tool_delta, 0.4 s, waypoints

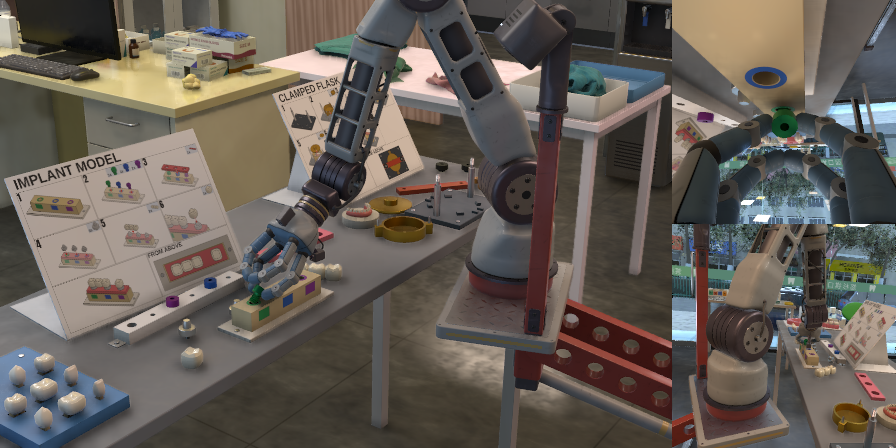R -138 746 1587, -57 58 -58, 71 -1 -71, 17, tips 18 -16 146, 18 17 147, -18 5 142, -18 -5 142. Base. Camera 826, 0 37 93, 100 0 0

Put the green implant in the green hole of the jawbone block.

R473501481499500492486t500510497i500484495m500498500r500502500 B500500500
